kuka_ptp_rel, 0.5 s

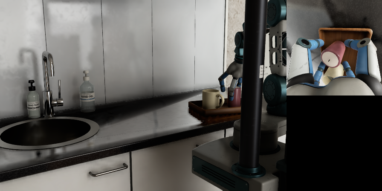R joints 83 -62 0 117 1 42 -141, 449 -311 977, 31 -14 -94, -44 86 -27, 89, tips 0 -54 157, 54 0 157, 0 54 157, -55 0 157. Torso joints 551. Camera -636 831 1286, 84 -50 -20, -51 -86 -2

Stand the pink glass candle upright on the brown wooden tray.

PTP_REL {A1 0.41, A2 -1.66, A3 -6.93, A4 -9.51, A5 1.35, A6 16.43, A7 -0.21}
GRIP(89.5)
